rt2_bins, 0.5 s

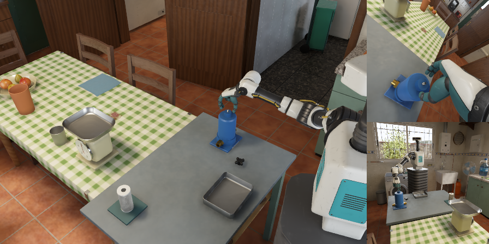R 488 -599 227, 0 0 -100, 97 -25 0, 53, tips 15 13 125, 24 81 125, 7 81 125, -10 40 66, -21 39 60. Base. Camera 185 755 1258, 29 -72 -63, -94 -35 -3

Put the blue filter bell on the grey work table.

0 128 128 110 128 128 128 156 127 133 128 128 121 128 128 121 128 128 128 128 128 128 128 128 128 128
